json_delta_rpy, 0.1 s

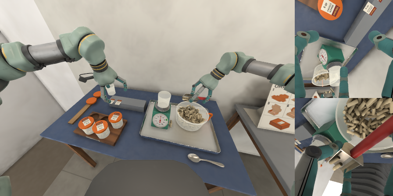R 573 -280 994, 6 43 -90, -94 -27 -20, 89, tips 0 -11 147, 68 41 144, -54 42 145. L 516 170 1069, 26 -6 -96, 69 71 14, 97, tips 0 56 147, 49 -28 147, -49 -28 147. Base. Head 0 40. Camera 111 -2 1369, 76 0 -65, 0 -100 0

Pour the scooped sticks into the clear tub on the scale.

{"right": {"position": {"x": 7.7, "y": 18.4, "z": 6.4}, "rotation": {"roll": 0.0, "pitch": -0.2, "yaw": 0.7}, "grip": 0.52}, "left": {"position": {"x": 0.2, "y": 0.3, "z": -0.1}, "grip": 0.69}}
